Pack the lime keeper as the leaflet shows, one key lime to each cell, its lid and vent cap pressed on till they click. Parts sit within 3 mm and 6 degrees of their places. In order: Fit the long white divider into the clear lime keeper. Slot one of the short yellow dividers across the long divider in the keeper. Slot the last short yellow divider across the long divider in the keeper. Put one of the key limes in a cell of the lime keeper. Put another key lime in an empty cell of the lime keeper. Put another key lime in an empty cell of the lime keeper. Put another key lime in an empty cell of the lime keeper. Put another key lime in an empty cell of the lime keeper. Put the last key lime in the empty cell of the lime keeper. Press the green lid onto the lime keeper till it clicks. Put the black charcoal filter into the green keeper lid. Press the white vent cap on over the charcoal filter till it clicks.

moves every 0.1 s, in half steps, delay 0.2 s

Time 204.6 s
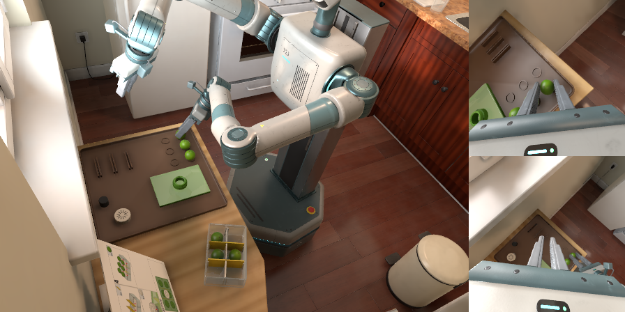C549 R434673458463590522551500586017e469616527 L471755497447585493517519597037e524684420

L502476498
L505458488500498500500
L510444473500494500497
L519434445500488498500e520452454
L525432418502482496500e534448435
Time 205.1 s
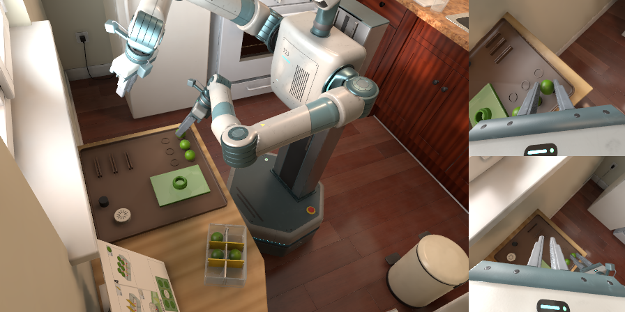C549 R434674458463590522551500586017e469616527 L471751496447585492516519597036e524683419

L531438392504478496500
L537446375504474494500
L539454365504472494500
L542460359504472494500
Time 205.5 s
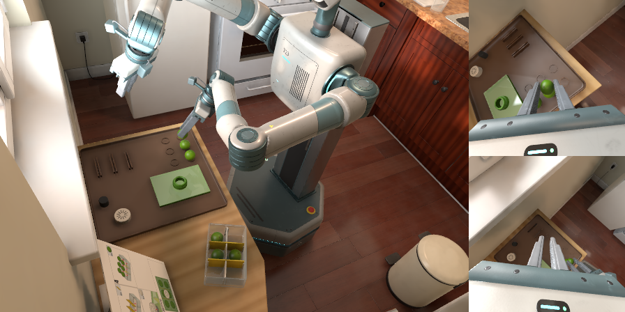C549 R434674458463590522551500586017e469616527 L475741483449586489508517598036e528675411

L542466359504472494500e591474399
L544470357504472494500e596478404
L542474357504470494500e600482410
L542478357506470497500e607486417
